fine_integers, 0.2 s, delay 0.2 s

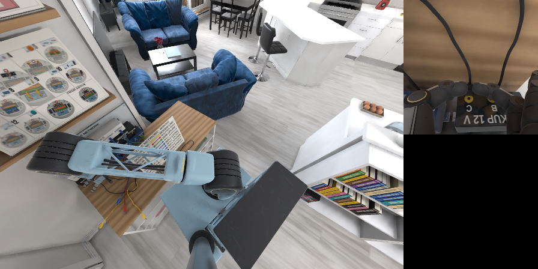R 695 521 878, 39 16 -91, -26 97 6, 7, tips 0 -18 158, 30 119 162, 0 13 160, -30 123 158. Base. Camera -7 158 1898, 41 -35 -84, -65 -76 0
69521,52083,87779,-3334,26959,1529,743,0,-1788,15770,3035,11854,16243,0,1286,16015,-3034,12340,15820,0,0,0

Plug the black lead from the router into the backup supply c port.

70488,52384,87943,-3214,26971,1502,0,0,-1074,15370,3034,12107,16016,0,189,15401,-3034,12582,15579,-2,0,-3
